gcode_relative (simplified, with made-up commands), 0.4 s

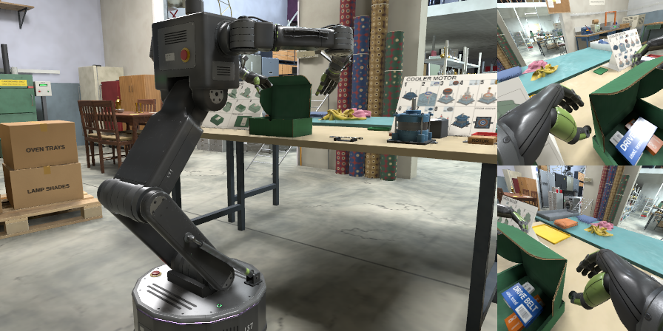R 638 -134 979, -4 54 -84, 92 35 18, 42, tips 15 18 124, 21 75 125, 4 75 126, -13 76 122, -28 78 109. L 626 158 975, 0 -54 -84, -94 28 -18, 42, tips 15 -18 124, 21 -75 126, 4 -75 125, -12 -76 122, -28 -78 110. Base. Camera -918 -1080 968, 74 65 -18, 66 -75 -1

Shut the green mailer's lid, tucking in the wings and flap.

T1 G91 G1 X-1.5 Y15.8 Z0.5 A0.0 B0.0 C0.0 S42.4
T2 G91 G1 X-1.7 Y-15.0 Z1.5 A0.2 B-0.3 C-0.2 S41.8
